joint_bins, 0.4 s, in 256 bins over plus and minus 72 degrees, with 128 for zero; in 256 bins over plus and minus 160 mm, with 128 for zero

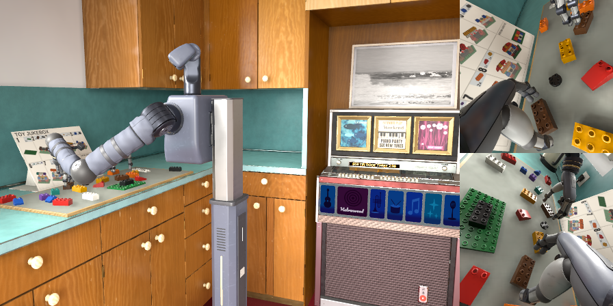R joints 85 46 -96 103 94 -45 -15, 519 -101 69, 0 0 -100, 38 93 0, 77, tips 15 0 124, 24 93 125, 6 93 125, -10 40 66, -22 39 59. L joints 48 27 -34 80 65 -78 -31, 617 149 41, 0 0 -100, -52 85 0, 75, tips 15 -2 125, 24 -93 126, 6 -90 125, -10 -40 66, -22 -39 60. Torso joints 744. Base. Camera -809 1490 413, 42 -90 -13, -91 -42 -1

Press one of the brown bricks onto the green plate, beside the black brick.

128 128 128 128 128 128 128 206 128 128 128 128 128 128 128 128 128 128 128 128 128 128 128 127 128 128 127 128 129 127 171 128 126 128 128 130 128 128 133 128 128 128 128 128 128 128 128 128 128 128
